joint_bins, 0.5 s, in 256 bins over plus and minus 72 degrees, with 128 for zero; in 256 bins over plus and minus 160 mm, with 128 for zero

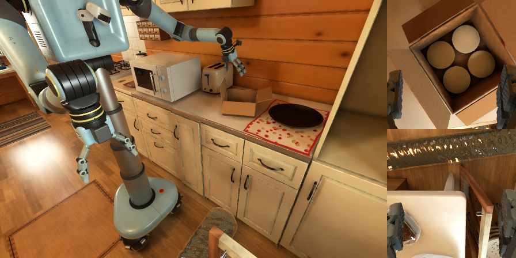R joints 29 0 85 0 -114 0, 516 -241 249, 0 0 -100, 0 100 0, 104. L joints -3 57 94 32 -86 -96, 380 630 245, 9 42 -90, 98 -19 1, 104. Torso joints 709. Camera 922 -343 576, -57 61 -55, 76 65 -7

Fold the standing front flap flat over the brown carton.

128 128 128 128 128 128 255 113 135 139 132 133 149 157 128
